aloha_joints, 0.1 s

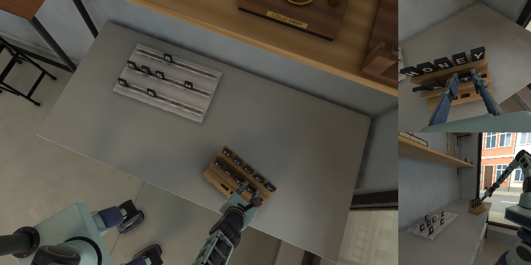R joints 48 47 36 113 -38 -5 -9, 619 -91 142, 61 21 -77, 32 -95 0, 35. Torso joints 412. Base. Camera 408 -64 1147, 16 24 -96, 86 -51 1
[0.846, 0.829, 0.622, 1.979, -0.672, -0.088, -0.155, 0.25, 0.412, 0.000, 0.000, 0.000]

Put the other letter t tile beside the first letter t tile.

[0.834, 0.836, 0.606, 1.978, -0.669, -0.100, -0.157, 0.19, 0.412, 0.000, 0.000, 0.000]
